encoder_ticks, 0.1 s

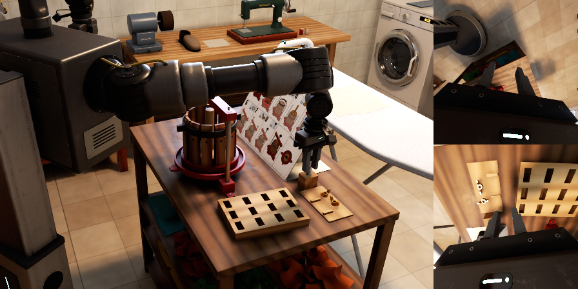R joints 101 53 -126 80 -66 12 52, 531 -508 943, -1 0 -100, -91 42 1, 25. L joints 133 42 -124 121 -72 25 -90, 452 311 1148, 0 0 -100, 96 29 0, 44. Torso joints 802. Base. Camera -596 -897 1681, 73 47 -50, 54 -84 1
3200,2647,618,2954,1302,2179,2640,25,3560,2530,642,3420,1225,2330,1022,44,802,0,0,2048

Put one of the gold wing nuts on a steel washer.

3105,2607,626,2767,1352,2224,2570,25,3563,2529,643,3418,1223,2335,1020,44,800,0,0,2048
